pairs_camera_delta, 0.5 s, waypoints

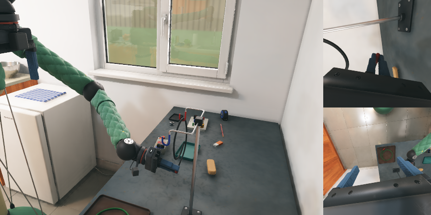R -355 -65 555, -2 92 39, 25 -37 89, 110. L 54 236 874, 92 33 -19, -8 66 74, 9. Camera 1511, 2 -92 -38

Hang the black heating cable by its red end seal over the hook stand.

R: position x=+0 y=+0 z=+0 rotation rx=-0.1 ry=+0.0 rz=+0.0 | L: position x=-5 y=-9 z=-31 rotation rx=-16.2 ry=-2.4 rz=-1.6 grip=-9
